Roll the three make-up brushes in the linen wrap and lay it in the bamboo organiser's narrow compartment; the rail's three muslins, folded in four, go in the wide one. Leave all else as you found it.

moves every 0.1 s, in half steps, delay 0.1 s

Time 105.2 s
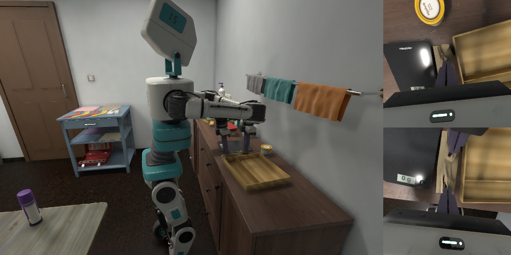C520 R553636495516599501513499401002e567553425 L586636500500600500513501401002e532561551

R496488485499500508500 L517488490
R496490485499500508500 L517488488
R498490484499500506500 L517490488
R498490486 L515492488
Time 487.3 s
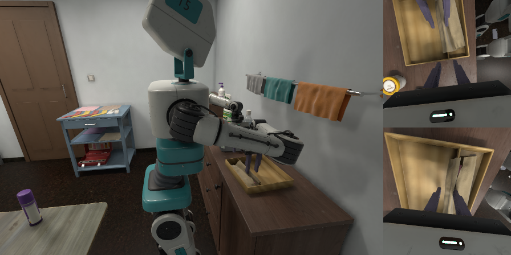C520 R579642449499600509402501480040e572566369 L569630485504596471402498480039e512556555

R500512500
R500510500
R500510500
R500508500
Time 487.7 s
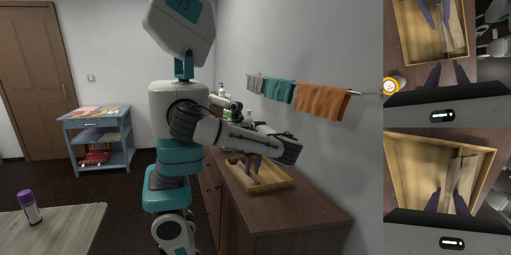C520 R579644449499600509402501480040e572567369 L569630485504596471402498480039e512556555

R500504500
hold
hold
R496500500
R492500499
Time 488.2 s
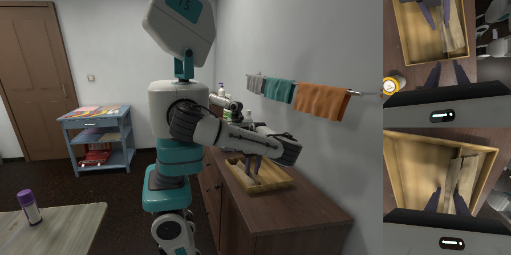C520 R579645449499600509402501480040e572568369 L569630485504596471402498480039e512556555

R490500499
R492500497
R494500497
R496500500
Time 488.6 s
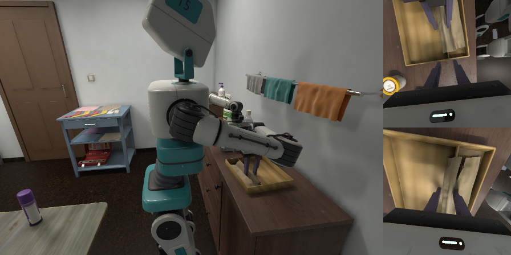C520 R577645449499600509402501480040e572568369 L569630485504596471402498480039e512556555

R502492500
R506484501502500500500 L500500498
R508476497504500500500 L503500490
R507470493504500500500 L506500481
